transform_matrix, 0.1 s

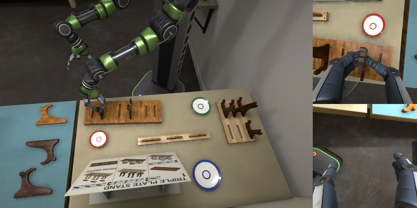R 486 -282 949, 33 -1 -94, 64 -73 23, 126, tips 0 -75 146, 12 74 147, -12 74 147. L 656 -19 967, 22 29 -93, 58 -80 -11, 2, tips 0 7 142, 12 -13 147, -12 -13 147. Base. Camera 837 406 1759, -41 -21 -89, -52 86 4
right matrix: 0.690 0.643 0.331 0.486 0.684 -0.730 -0.008 -0.282 0.236 0.232 -0.944 0.949; gripper: 0.126; thumb: 0.000 -0.075 0.146; index: 0.012 0.074 0.147; middle: -0.012 0.074 0.147
left matrix: 0.782 0.583 0.220 0.656 0.518 -0.805 0.291 -0.019 0.347 -0.114 -0.931 0.967; gripper: 0.002; thumb: 0.000 0.007 0.142; index: 0.012 -0.013 0.147; middle: -0.012 -0.013 0.147
base: 0.000 0.000 0.000

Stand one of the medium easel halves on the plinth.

right matrix: 0.690 0.643 0.331 0.487 0.684 -0.730 -0.008 -0.283 0.236 0.232 -0.944 0.949
left matrix: 0.784 0.583 0.213 0.655 0.520 -0.805 0.286 -0.019 0.338 -0.114 -0.934 0.963; gripper: 0.000; thumb: 0.000 -0.007 0.135; index: 0.012 0.002 0.141; middle: -0.012 0.002 0.141
